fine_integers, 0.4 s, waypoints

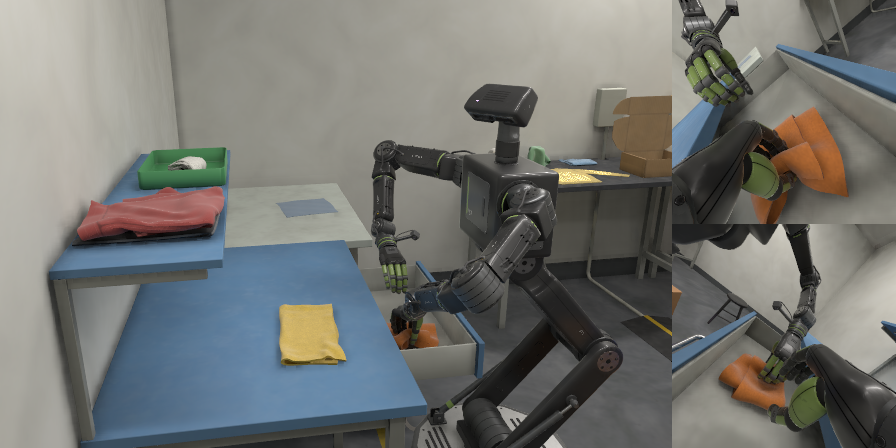R 298 -82 811, 0 41 -91, 1 91 41, 45, tips 15 17 124, 21 77 125, 4 77 125, -12 77 121, -28 79 110. L 297 50 717, 0 -12 -99, 0 99 -12, 21, tips 15 -30 124, 21 -67 125, 4 -66 125, -13 -63 122, -28 -65 110. Base. Camera 725 1529 1574, -13 -94 -31, -99 15 -1
29819,-8184,81063,-141,-30668,-6569,4475,1455,1702,12427,2094,7669,12535,424,7686,12515,-1243,7742,12148,-2768,7910,10969,29715,5037,71684,-2,31348,-1819,2129,1524,-3011,12395,2096,-6687,12526,398,-6594,12493,-1293,-6309,12174,-2795,-6478,10961,0,0,0

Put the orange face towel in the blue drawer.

29833,-8201,81057,-140,-30670,-6562,4488,1473,1763,12423,2090,7598,12535,427,7693,12511,-1240,7761,12151,-2752,7845,10965,29670,5005,71864,-8,31363,-1117,16,1640,-4569,11993,2091,-5926,12327,397,-6240,12396,-1292,-6145,12175,-2788,-6404,10959,-10,5,0
